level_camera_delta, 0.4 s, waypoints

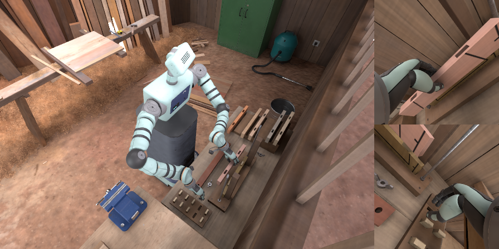R 68 1190 444, 1 100 -1, 80 -1 -60, 22, tips 13 22 105, 18 56 105, 4 57 106. L 272 1128 626, 14 99 -6, -83 15 54, 18, tips 11 -34 104, 18 -63 105, 3 -64 106. Base. Camera 1286, 0 77 64, 100 0 0

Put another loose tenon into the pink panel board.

R472533479501500501501t499500500i500500500m500500500 L525507466499500500485t502485494i500508498m500506499
